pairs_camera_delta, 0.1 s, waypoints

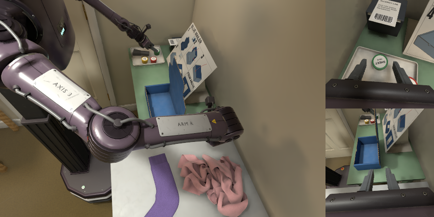R 125 29 758, -19 -21 96, 98 -13 16, 28. L -59 -426 1323, 60 23 76, 40 74 -54, 63. Base. Camera 855, 5 -60 -80

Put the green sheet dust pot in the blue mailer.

R: position x=+1 y=+1 z=+0 rotation rx=+0.2 ry=+0.1 rz=-0.1 | L: position x=+15 y=+8 z=+20 rotation rx=+0.1 ry=+0.1 rz=+0.0 | base forward=+0 left=+0 turn_left=+0.0
